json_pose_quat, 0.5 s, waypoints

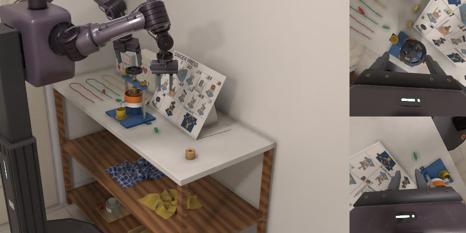R 487 -228 213, 0 0 -100, -77 64 0, 36. L 475 9 269, 22 10 -97, 42 -91 0, 94. Base. Camera -760 -1754 1040, 58 68 -44, 76 -65 0
{"right": {"position": [0.487, -0.228, 0.213], "rotation": [0.000, 0.424, -0.906, 0.000], "gripper": 0.036}, "left": {"position": [0.475, 0.009, 0.269], "rotation": [0.027, -0.969, -0.212, -0.120], "gripper": 0.094}, "base": [0.000, 0.000, 0.000]}

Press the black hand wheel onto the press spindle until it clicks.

{"right": {"position": [0.487, -0.227, 0.214]}, "left": {"position": [0.418, 0.067, 0.297], "rotation": [0.028, -0.970, -0.212, -0.119]}}
